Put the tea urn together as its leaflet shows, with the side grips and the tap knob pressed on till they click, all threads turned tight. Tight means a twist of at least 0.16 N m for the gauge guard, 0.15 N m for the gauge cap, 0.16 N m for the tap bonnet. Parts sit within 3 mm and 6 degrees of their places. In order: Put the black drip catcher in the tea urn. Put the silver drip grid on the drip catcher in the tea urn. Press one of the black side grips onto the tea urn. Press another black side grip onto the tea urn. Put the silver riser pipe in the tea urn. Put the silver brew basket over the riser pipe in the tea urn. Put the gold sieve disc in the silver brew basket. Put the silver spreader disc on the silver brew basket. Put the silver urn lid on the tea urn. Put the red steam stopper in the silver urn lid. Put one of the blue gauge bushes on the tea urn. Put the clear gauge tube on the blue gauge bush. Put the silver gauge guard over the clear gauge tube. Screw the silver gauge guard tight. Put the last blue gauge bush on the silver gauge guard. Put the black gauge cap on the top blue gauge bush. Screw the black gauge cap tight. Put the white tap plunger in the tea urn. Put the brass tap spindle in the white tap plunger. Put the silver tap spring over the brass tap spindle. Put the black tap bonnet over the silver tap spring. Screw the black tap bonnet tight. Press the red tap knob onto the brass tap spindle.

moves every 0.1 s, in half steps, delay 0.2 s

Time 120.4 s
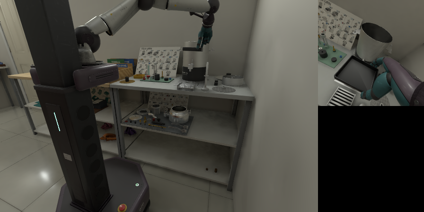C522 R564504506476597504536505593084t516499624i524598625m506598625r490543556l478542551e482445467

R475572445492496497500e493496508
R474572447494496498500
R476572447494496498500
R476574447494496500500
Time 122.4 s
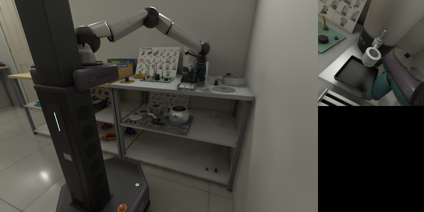C522 R564556517483598506536501593084t515499624i524598625m506598625r490543556l478542551e488464475

hold
hold
hold
Rt503536497
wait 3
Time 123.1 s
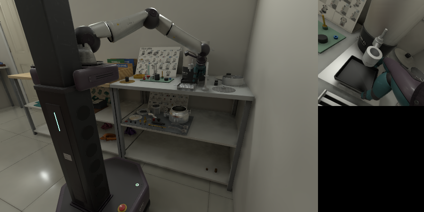C522 R564556517483598507535500594084t515499624i524598625m506598625r490543556l478542551e489465475

hold
R496496499
hold
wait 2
R496506499501500503500
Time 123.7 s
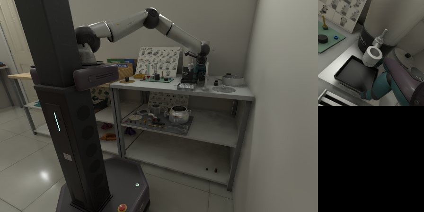C522 R564556517483598507535500594084t515499624i524598625m506598625r490543556l478542551e489465475

R497516497502500505500
R497522497
R499522497501500504500
Rt501536497i499479501
R498506499
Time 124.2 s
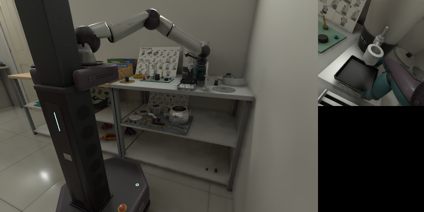C522 R563558517481598507535500594084t515499624i524598625m506598625r490543556l478542551e490467474

hold
hold
hold
hold
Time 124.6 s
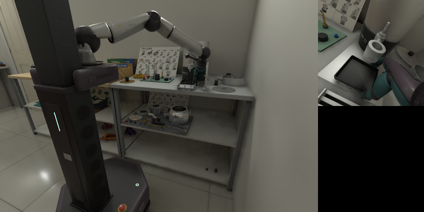C522 R563560517480598507535500594084t515499624i524598625m506598625r490543556l478542551e490469474

hold
Rt500518500i499490501m500491500
Rt500499500i500499500m500499500
Rt500498500i500502500m500502500
Rt500496500i500504500m500504500
Rt500490498i500508499m500508500r500499502l500499501
Ri500505499m500506500r500498506l501498505
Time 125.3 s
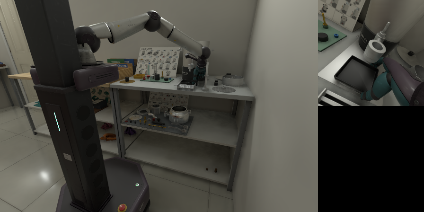C522 R563560517480598507535500594088t515496624i524599625m506599625r490543556l478542551e490469474

Rt500495499i500501500m500502500r500498506l500499503
Rr500497504l501499505
Rt500501501r500500504l500499504
hold
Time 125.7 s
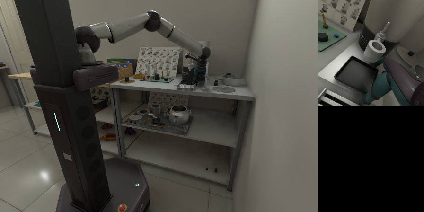C522 R563560517480598507535500594096t515487622i524606624m506606625r490541561l478540555e490469474

Rr500501503
Rl501500501
R496492499
R496478499
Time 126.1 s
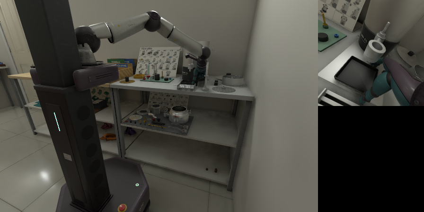C522 R563560517480598507535500594096t515488623i524605624m506606625r490540565l478539558e490469474

R498468499e490484505
R498462499e489482507
R498468499
hold
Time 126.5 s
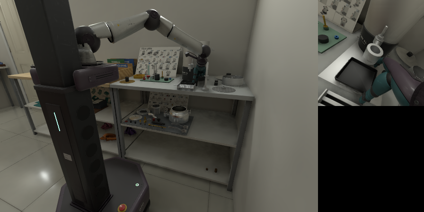C522 R563557517480598507535500594096t515488623i524605624m506606625r490540566l479539559e490467474

hold
hold
hold
hold
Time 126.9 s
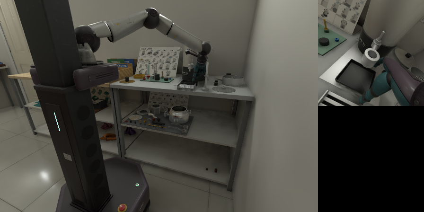C522 R563554517480598507535500594096t515488623i524605624m506606625r490540566l479539559e489465475

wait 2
Rt500499500i500501500
Rt500494497i499508496m500504498r500499505l500499502
Rt500485492i499517490m499513493r498509529l500500517
Rt501480487i498521485m499516490r496543547l497520540
Rt500483487m498515489r496578534l492562537
Rt499490491i499510490m499511491r498571509l488581506
Ri500504495m499508493r502541493l493558486
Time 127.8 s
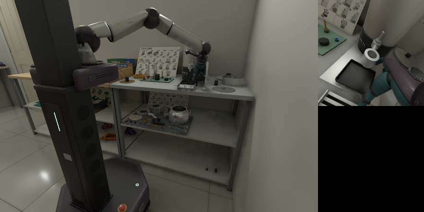C522 R563554517480598507535500594096t515474615i522621617m505617618r488552599l479541582e489465475

Rr502516493l500524484
Rt501499499i500500499r501510495l501508491
R498488499t501507507i500488510m500489510r500492508l503496504
R498470499t500512510r500490509l502495505
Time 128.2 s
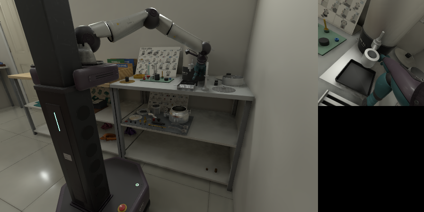C522 R563554517480598507535500594096t514464607i521629607m504629608r488624608l469621589e489465475

R498442499t500511509i500488509m500488509r500493506l502495505
R496412499t500508505r500497502l500496504
R494388494t500502501m500498500
R491374484t500495496m500499500e468434493
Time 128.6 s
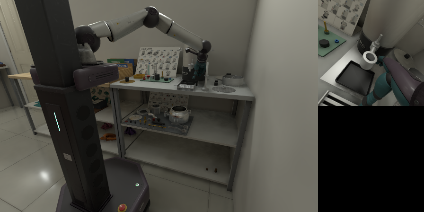C522 R563550517480598507535500594096t515474616i521618617m504618618r488618615l472616593e488463474

R482382462t500498498
R469404432t500501501m500500501
R458438403500500500500t500503502
R450472383t500506503i500498501m500499501
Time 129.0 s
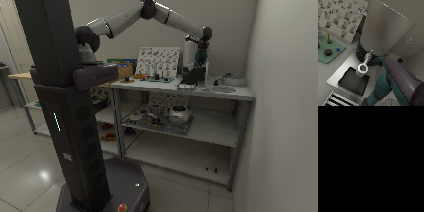C522 R562532515480598507535500594096t515474615i521615619m504616619r488617616l471614596e484453473

R450504383t500513505i499493503m500495501e478448467
R452526390t500501500i500501500m500500499e488468473
R460536410m500502499
R470534434
